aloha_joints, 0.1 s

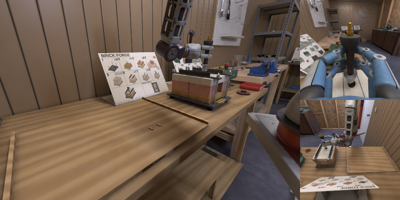R joints 41 41 117 -90 87 -112, 465 -511 1085, -65 -76 -5, -76 65 -1, 19, tips 18 -17 146, 18 18 146, -18 15 146, -18 -15 146. Torso joints 457. Base. Camera 501 288 1096, 30 -89 -34, -95 -32 -1
[0.715, 0.716, 2.040, -1.564, 1.524, -1.946, 0.15, 0.018, -0.017, 0.146, 0.018, 0.018, 0.146, -0.018, 0.015, 0.146, -0.018, -0.015, 0.146, 0.457, 0.000, 0.000, 0.000]

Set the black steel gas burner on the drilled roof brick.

[0.716, 0.728, 2.042, -1.567, 1.528, -1.944, 0.03, 0.018, 0.010, 0.132, 0.018, -0.019, 0.124, -0.018, -0.022, 0.123, -0.018, 0.019, 0.126, 0.457, 0.000, 0.000, 0.000]
